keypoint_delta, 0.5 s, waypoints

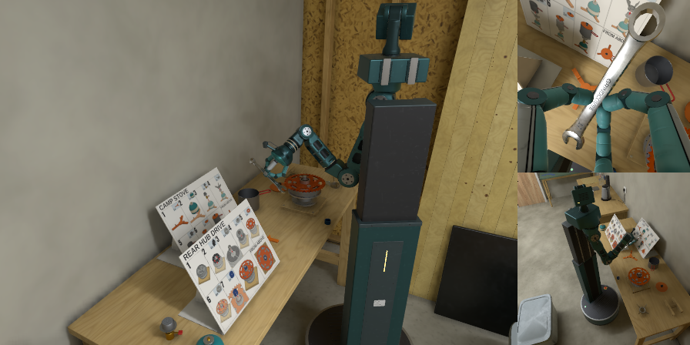R 24 707 1492, -56 83 9, 43 20 88, 10, tips 0 -23 138, 7 4 136, -8 5 136. Base. Camera 996, -1 42 91, 100 2 0

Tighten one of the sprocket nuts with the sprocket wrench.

R502499501503502508494498491t500506496i495497496m506497496 B625486372
